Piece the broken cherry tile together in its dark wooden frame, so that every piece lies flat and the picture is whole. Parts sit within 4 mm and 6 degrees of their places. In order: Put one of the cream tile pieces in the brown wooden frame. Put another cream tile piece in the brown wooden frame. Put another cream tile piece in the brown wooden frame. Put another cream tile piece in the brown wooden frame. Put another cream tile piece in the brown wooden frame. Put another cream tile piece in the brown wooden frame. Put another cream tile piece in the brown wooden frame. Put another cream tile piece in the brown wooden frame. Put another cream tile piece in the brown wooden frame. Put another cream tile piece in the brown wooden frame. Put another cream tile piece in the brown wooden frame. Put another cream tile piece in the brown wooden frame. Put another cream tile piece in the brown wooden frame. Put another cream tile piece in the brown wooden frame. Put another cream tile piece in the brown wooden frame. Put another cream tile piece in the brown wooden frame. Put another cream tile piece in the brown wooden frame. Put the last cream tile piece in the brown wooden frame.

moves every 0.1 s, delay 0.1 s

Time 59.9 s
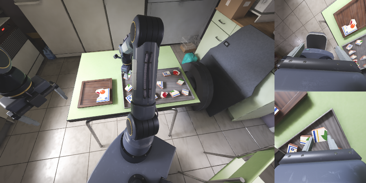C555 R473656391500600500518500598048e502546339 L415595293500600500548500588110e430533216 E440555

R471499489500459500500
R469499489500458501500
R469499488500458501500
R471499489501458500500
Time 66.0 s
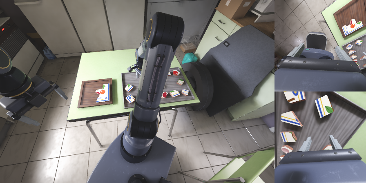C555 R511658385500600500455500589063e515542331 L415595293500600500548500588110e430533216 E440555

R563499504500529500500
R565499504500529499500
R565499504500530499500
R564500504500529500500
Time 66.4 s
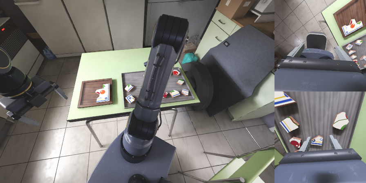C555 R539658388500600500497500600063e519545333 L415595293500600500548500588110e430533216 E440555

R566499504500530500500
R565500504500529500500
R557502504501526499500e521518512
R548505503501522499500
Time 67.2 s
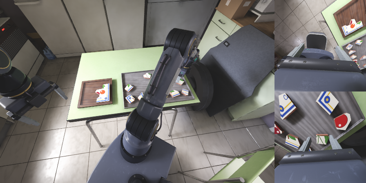C555 R576662392500600500554500584063e533558343 L415595293500600500548500588110e429533216 E440555

R507503499501503500500
R504501499501502500500
hold
hold
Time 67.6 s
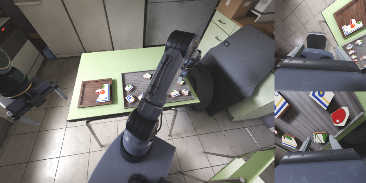C555 R578663392500600500556500583063e534560344 L415595293500600500548500588110e430533216 E440555

hold
R500504499
R500510500
R500512500500501500500
R500510500
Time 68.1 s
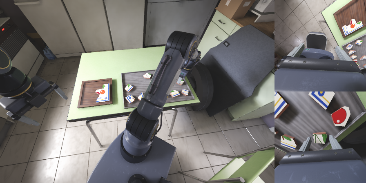C555 R577666392500600500556500583063e535562345 L415595293500600500548500588110e430533216 E440555

R500505499500500500500
hold
hold
R501499499500500500478
hold
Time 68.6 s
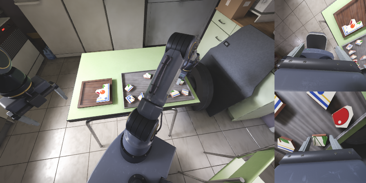C555 R578668392500600500556500583063e535562345 L415595293500600500548500588110e430533216 E440555

hold
hold
hold
hold
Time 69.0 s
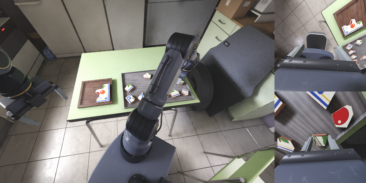C555 R578668392500600500556500583052e535563345 L415595293500600500548500588110e430533216 E440555

hold
hold
R500491499
R498483498
R492479498500501500500
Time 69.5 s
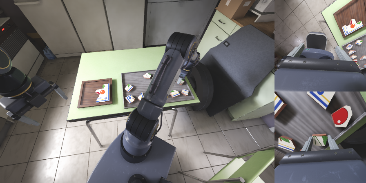C555 R577665392500600500556500583052e534561344 L415595293500600500548500588110e429533216 E440555

R483480498500502500500
R470482497500503500500
R459485495500504500500
R448491494500505500500
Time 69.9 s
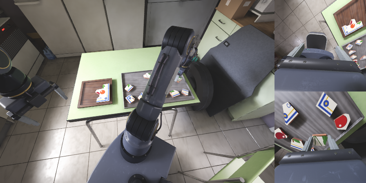C555 R566657391500600500560500580052e527553340 L415595293500600500548500588110e430533216 E440555

R439496494500506501500
R435499494500506501500
R436499493500506500500
R435499493500506500500
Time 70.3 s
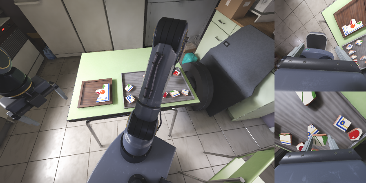C555 R539657388500600500567499575052e518545334 L415595293500600500548500588110e430533216 E440555

R437499493500506500500
R436499494500506501500
R437499493500506501500
R437499493500506501500
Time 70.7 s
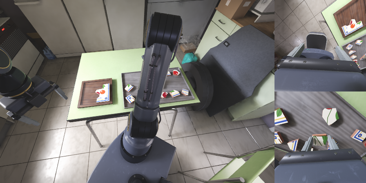C555 R511657385500600501573499568052e512541331 L415595293500600500548500588110e430533216 E440555

R436499493499506500500
R435499493499507500500
R436499493500507501500
R436498493501506501500
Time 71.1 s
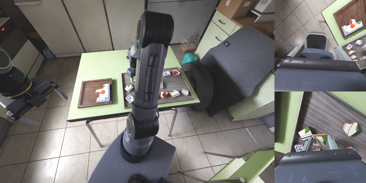C555 R481657382500600500580500560052e505541332 L415595293500600500548500588110e430533216 E440555

R436498493500506500500
R435499493500506500500
R436499494500507501500
R436499494500507501500
